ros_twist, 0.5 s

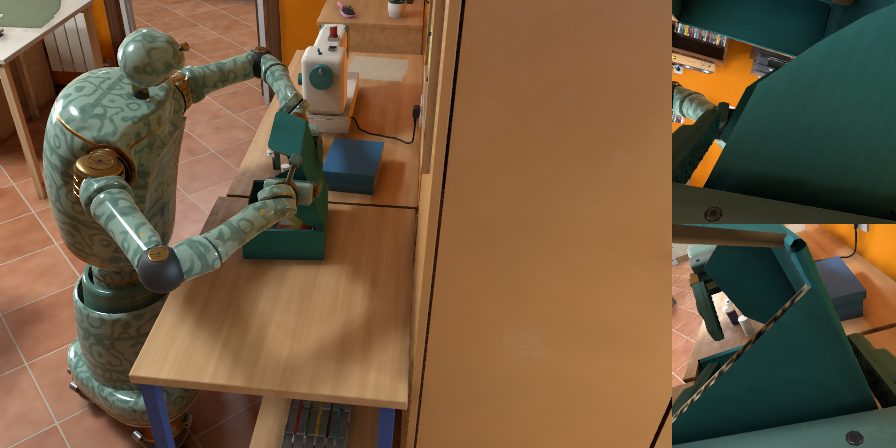R 537 -43 186, 4 95 -31, 100 -5 -3, 98. L 526 44 188, 22 -92 -31, 97 24 -2, 98. Base. Camera 806 -1396 1026, -10 81 -58, 99 13 0

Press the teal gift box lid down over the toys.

right_twist: {linear: {x: -0.039, y: -0.004, z: -0.033}, angular: {x: 0.05, y: -0.43, z: -0.01}}
right_gripper: {position: 0.098}
left_twist: {linear: {x: -0.039, y: -0.003, z: -0.033}, angular: {x: 0.04, y: -0.43, z: -0.01}}
left_gripper: {position: 0.098}
cmd_vel: {linear: {x: 0.000, y: 0.000}, angular: {z: 0.000}}
